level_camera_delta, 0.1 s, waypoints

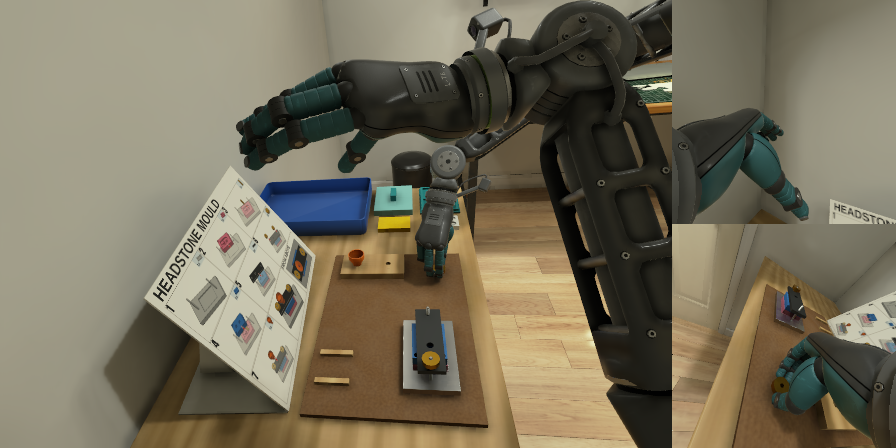R 150 589 713, 0 100 0, -48 0 -88, 21, tips 15 27 124, 23 63 125, 7 63 125, -10 41 62. L -45 139 351, -78 57 26, 61 57 56, 96, tips 15 12 123, 21 -106 124, 4 -106 125, -13 -107 122. Camera 1435, -7 53 84, 99 13 0

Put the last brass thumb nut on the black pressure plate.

R500490500500500500485t500507499i499497499m500496499r500500499 L500500500500500499500
